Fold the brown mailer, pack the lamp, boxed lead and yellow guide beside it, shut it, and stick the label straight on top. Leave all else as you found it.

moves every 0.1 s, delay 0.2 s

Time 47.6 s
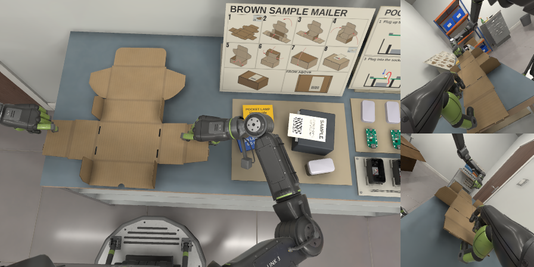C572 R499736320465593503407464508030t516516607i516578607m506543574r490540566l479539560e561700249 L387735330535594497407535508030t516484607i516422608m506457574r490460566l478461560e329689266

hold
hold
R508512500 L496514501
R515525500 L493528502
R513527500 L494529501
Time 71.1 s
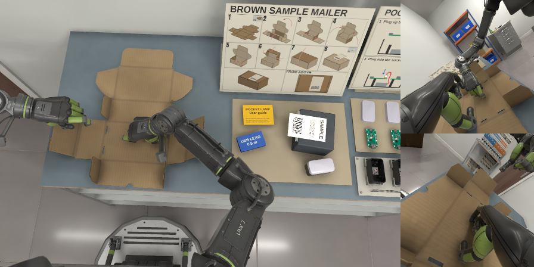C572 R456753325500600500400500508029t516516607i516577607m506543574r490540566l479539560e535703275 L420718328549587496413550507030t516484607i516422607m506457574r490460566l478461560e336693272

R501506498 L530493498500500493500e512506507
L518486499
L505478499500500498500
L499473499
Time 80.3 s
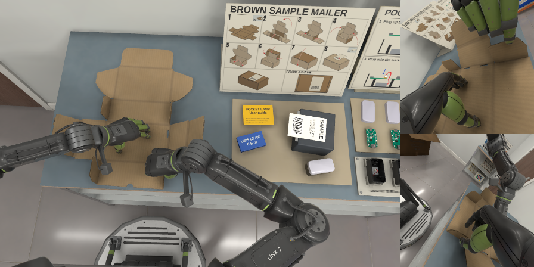C572 R475731294500600500400500508014t515526625i515567625m506543575r490540566l478539560e562692256 L449748324501600501414501449087t515504624i521402626m504402625r488400622l472401605e356693288

R499516500 Lt500498501i500498500m500500501
R499518500
R499516500 Lt500494501i500501501m500501501
R499510500 Lt500489501i500503501m500502501
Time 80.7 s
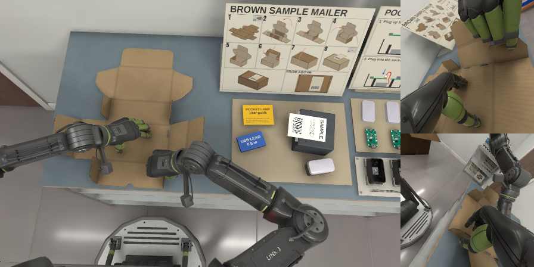C572 R474736294500600500400500508014t515526625i515567625m506543575r490540566l478539560e562693255 L450748324501600501414501449088t515504625i521400626m504403625r488400622l472401605e356693288

Lt500482501i500507501m500504500
hold
Lt500485501i500503500m500503500
Lt500490501i500499500
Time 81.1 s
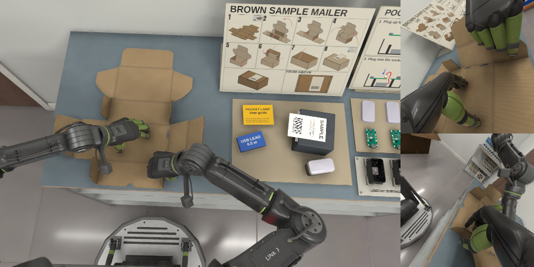C572 R474739294500600500400500508014t515526625i515567625m506543575r490540566l478539560e561695254 L449748324501600501414501449084t515503625i521405627m504403625r488400622l472401605e356693288

Lt500493501i500498500m500500501
R500499501 Lt500496501i500497500
R500499502 Lt500497501m500499501
Lt500498500i500497499
L497511498
Lt500494501i501500500
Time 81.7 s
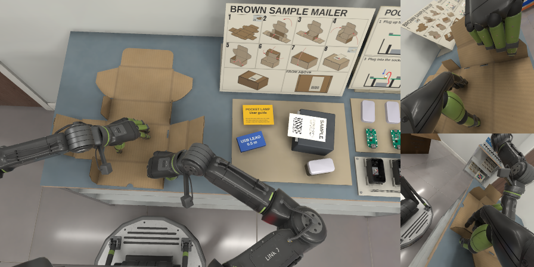C572 R474739294500600500400500508014t515526625i515567625m506543575r490540566l478539560e561695254 L449748324501600501414501449085t515503625i521402627m504405625r488400622l472401605e356693288

Lt500495501i500498499
Rt500507500i500496500 Lt500497501i500497499m500497500
hold
Rt500507500i500495500 Lt500498500
Rt500506500i500495500 Lt500496500
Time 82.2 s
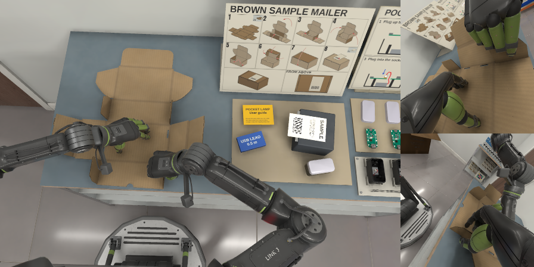C572 R474739294500600500400500508012t515527625i515566625m506543575r490540566l478539560e561695254 L449748324501600501414502449084t515504625i521404627m504405625r488400622l472401605e356693288

Rt500505500i500495500 Li500497499
Rt500506500i500495500 Lt500496501
Rt500506500i501495500 Lt500497501i500496499
Rt500506499i501495500 Lt500498501
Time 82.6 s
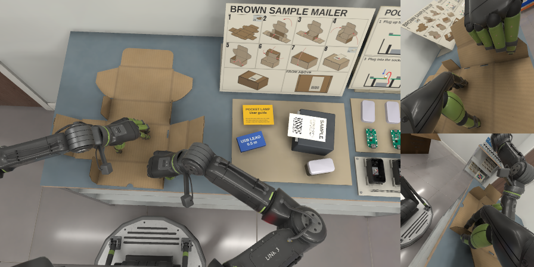C572 R474739294500600500400500508001t515536625i516560626m506543575r490540566l478539560e561695254 L449749324501600501414501449085t515504624i521404627m504405625r488400622l472401605e356693288

Ri501495500
Rt500505498i500495498m500500499 Lt500499500
Rt501513495i502487494m500500497r500500498l501500498 Lt500498500
Rt503522491i504480491r500500497 Lt500497501
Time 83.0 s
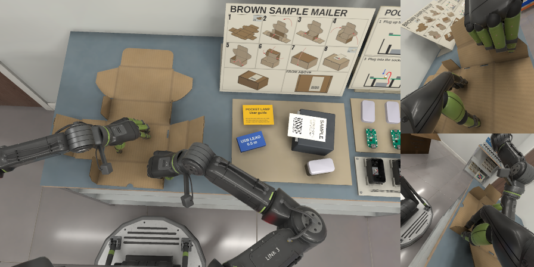C572 R474739294500600500400500508000t515541625i516556626m506543575r490540566l478539560e561695254 L449748324501600501414501449086t515504625i521401626m504405625r488400622l472401605e356693288

R499498502t503523490i504479490m500500497r500500497l501500497 Lt500497501
R498494507m500500497r500500497 Lt500498501
R498491511i504479490m500500497r500500497l501500497 Lt500496501
R499491513m500500497r500500497 Lt500493501i500501500m500498501
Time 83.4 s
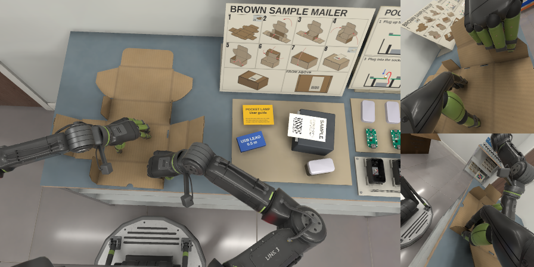C572 R474739295500600500400500508000t515542624i516554625m506544572r490540563l479539557e561695254 L449748324501600501414501449086t515504625i521401626m504405625r488400622l472401605e356693288

R500492514501500500500m500500497r500500497l500500498 Lt500490501i500503501m500499501
R500492515m500500497r500501497l500500498 Lt500489501i500503501m500500501
R500493516
R501494517t501522490m500500497l500501498
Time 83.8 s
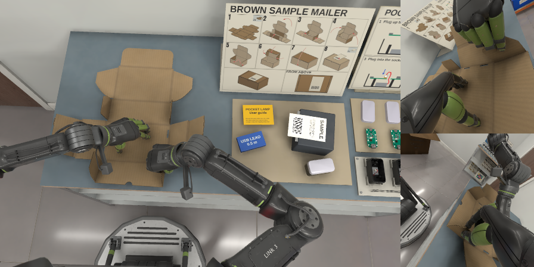C572 R474736299500600500400500508000t516542624i517554625m506544568r490540560l479539554e559694258 L449748324501600501414501449084t515503625i520403627m504405625r488400622l472401605e356693288

R501496517r499501498 Lt500491501
R501497517
R501499516m500501498r499501499l500501499 Lt500492501
R501500516 Li501500500
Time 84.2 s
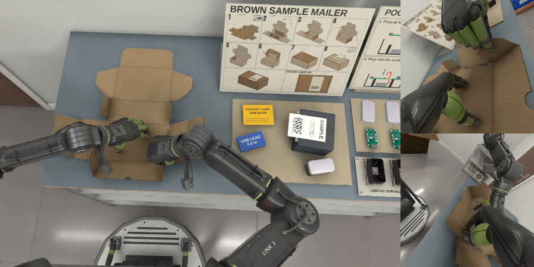C572 R474734305500600500400500508000t516542624i517554625m506544564r490541557l479540552e557694261 L449748324501600501414501449084t515503625i520403627m504404625r488400622l472401605e356693288

R502501516 Lm501500500
R502503516r500502499l500501499 Lt500493501
R501504516
R501506515 Li500499499
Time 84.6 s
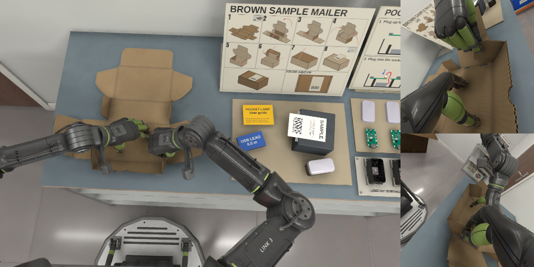C572 R475735311500600500400500508000t516542624i517554625m506545563r490542556l478541551e555694263 L449748324501600501414501449084t515503625i521404627m504404625r488400622l472401605e356693288

R501507514
R501508513 Lt500494501
R501507511
Li500497499
